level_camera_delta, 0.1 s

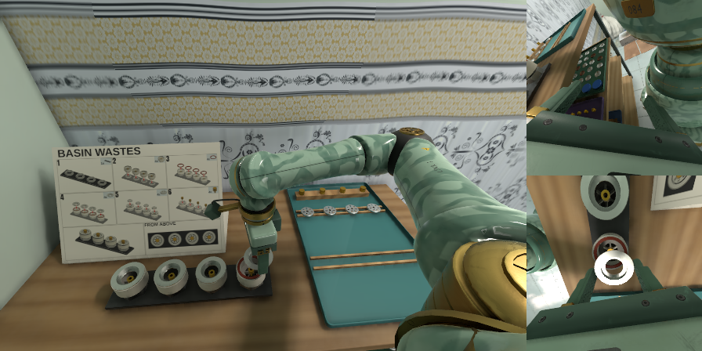R -10 410 309, 1 100 1, -25 0 97, 65. L -141 522 8, 84 45 30, -6 63 -78, 110. Base. Head -43 33. Camera 503, 0 54 84, 100 0 0

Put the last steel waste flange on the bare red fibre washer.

R484509494500500501494 L500500500 B500500500
